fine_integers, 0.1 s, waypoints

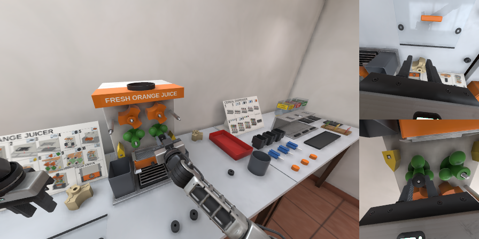R 585 28 244, 94 33 1, -33 93 -14, 30. L 352 341 194, 15 1 -99, -15 99 -2, 36. Base. Camera 131 -9 542, 90 -8 -42, -9 -100 0
58532,2793,24388,-3689,15166,1595,2990,35166,34052,19407,-2311,29812,-88,3576,0,0,0

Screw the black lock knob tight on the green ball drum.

58453,3252,24017,-3604,15282,1834,4190,35198,34060,19338,-2313,29818,-100,4376,14,29,9
